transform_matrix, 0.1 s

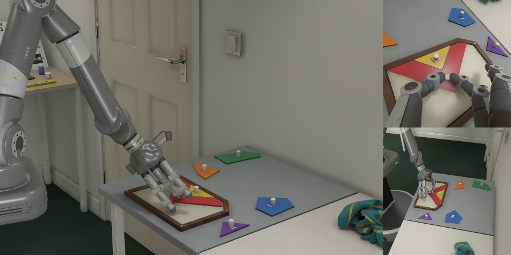R 550 8 39, 59 -28 -76, -31 -95 11, 9, tips 0 -16 175, 30 95 176, 0 16 177, -30 94 177. Camera -61 -1603 812, 36 88 -32, 93 -38 0
matrix: 0.748 -0.306 0.589 0.550 -0.166 -0.945 -0.280 0.008 0.642 0.112 -0.758 0.039; gripper: 0.009; thumb: 0.000 -0.016 0.175; index: 0.030 0.095 0.176; middle: 0.000 0.016 0.177; ring: -0.030 0.094 0.177

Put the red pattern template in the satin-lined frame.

matrix: 0.748 -0.305 0.589 0.553 -0.165 -0.946 -0.280 0.008 0.643 0.112 -0.758 0.038; gripper: 0.000; thumb: 0.000 0.004 0.165; index: 0.030 0.095 0.177; middle: 0.000 -0.014 0.161
